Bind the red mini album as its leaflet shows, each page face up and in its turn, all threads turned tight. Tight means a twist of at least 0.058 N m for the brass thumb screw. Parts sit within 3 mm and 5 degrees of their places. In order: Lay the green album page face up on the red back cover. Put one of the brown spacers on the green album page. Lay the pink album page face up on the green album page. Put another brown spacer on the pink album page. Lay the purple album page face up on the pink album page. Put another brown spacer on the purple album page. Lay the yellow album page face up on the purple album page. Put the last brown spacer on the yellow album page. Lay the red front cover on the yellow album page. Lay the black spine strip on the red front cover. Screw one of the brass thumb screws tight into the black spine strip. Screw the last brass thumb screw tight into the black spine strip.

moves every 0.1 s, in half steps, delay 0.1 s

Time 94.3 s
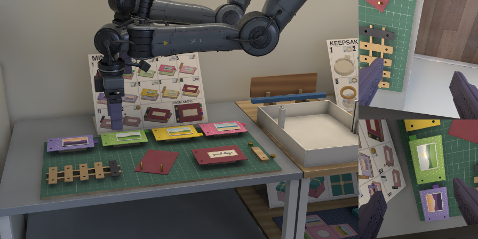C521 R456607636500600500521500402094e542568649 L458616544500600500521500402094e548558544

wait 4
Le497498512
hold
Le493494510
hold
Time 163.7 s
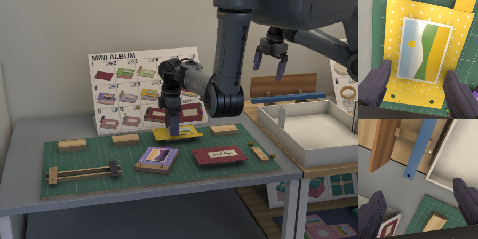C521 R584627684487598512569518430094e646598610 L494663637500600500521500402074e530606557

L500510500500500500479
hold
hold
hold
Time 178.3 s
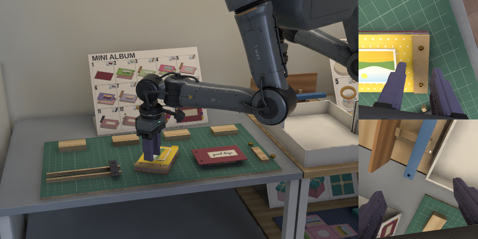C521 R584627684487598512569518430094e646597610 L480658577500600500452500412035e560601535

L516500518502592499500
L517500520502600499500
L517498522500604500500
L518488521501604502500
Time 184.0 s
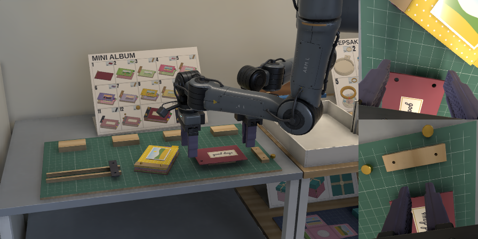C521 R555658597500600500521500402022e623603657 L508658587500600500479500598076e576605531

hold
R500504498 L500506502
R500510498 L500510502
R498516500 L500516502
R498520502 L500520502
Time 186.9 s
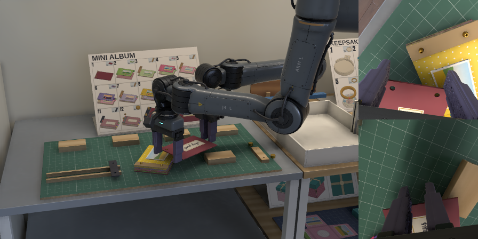C521 R521660611501600500573499432022e606606639 L490659578499600500426499567076e567605531

R384502521499448504500 L460504493502450498500
R399506516498456502500 L469508497502456500500
R424508508498466502500 L480510500500468500500
R447506501498478502500 L486510503500478500500
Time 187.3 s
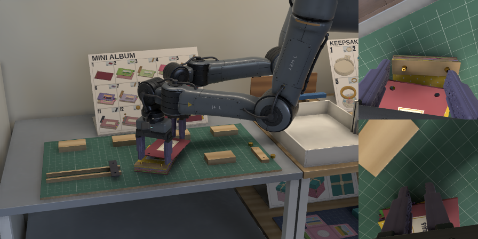C521 R497661617501600501594499465022e583602636 L481661574500600500406500534076e561603532

R471504499498488502500 L495506505502488500500
L499502506
hold
hold
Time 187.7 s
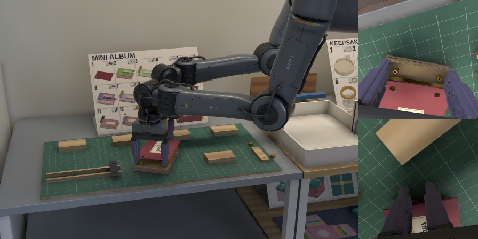C521 R490662618501600501597499476022e576599637 L479662574499600499403500524076e559603532

hold
R496498489 L500500500
R495498483 L499500494
R494498477 L498500488
R493498475 L497500486
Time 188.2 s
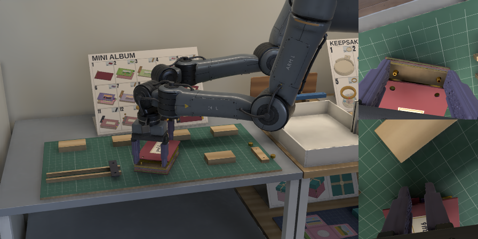C521 R489662617501600501597499476022e576599637 L478662573499600499403499524076e559603531

R494498477 L498500488
R494498481498500502500 L499500492
R496500487 L500502498
R499504492 L500504502
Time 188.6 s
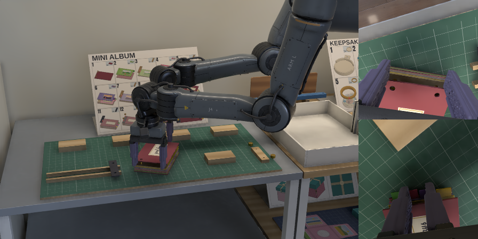C521 R489662613501600501597500476022e575598636 L477662569499600499403499524076e559603531

R499506494 L501508506
R499510494 L501510506
R497508494 L501508506
R497504494 L501506506
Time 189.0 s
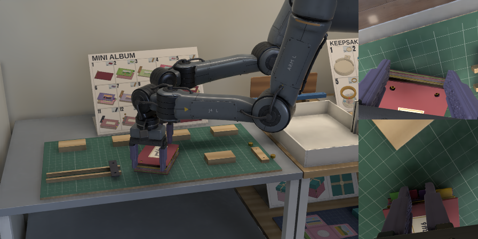C521 R489664613500600501597500476022e574598636 L477664569499600499403500524076e559603530

hold
R499500494
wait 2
R500498498 L500502502
R500498502 L500502498
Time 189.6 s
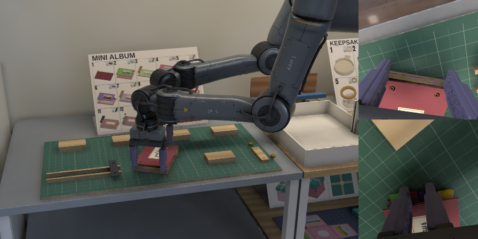C521 R488665613500600501597500476022e574598636 L477664569500600499403500524076e559603530

R501500506 L499502494
R501500508 L499500492
R501494506 L499494494
R500486502 L500486498
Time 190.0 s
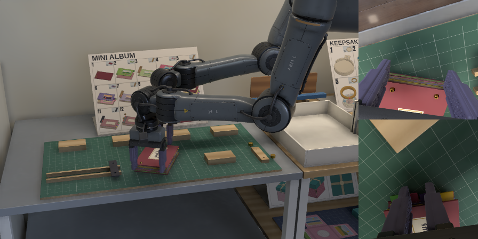C521 R489665614500600500597500476022e575598636 L477664568500600500403500524076e559603530

R502478502 L496478501500498500500
R505474503 L492476503500496500500
R502482502 L492484503
Re507502495
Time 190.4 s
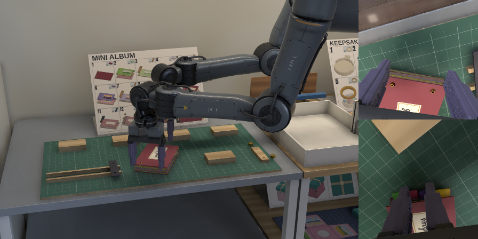C521 R489660615500600500597500476022e576599636 L476660568499600500403499523076e559603531

hold
R502502500
R510496508 L485496505500492500460
R526490520 L455488510500478500460
